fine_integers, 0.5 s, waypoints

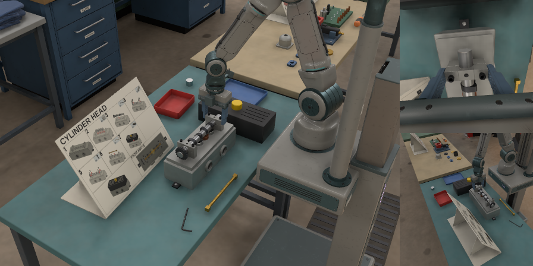R 410 106 139, 0 0 -100, -100 0 0, 67. Camera -289 1296 1144, 43 -66 -61, -84 -54 0
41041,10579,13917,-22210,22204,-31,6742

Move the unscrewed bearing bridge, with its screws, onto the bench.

41014,10528,14432,-22141,22279,-2,5744
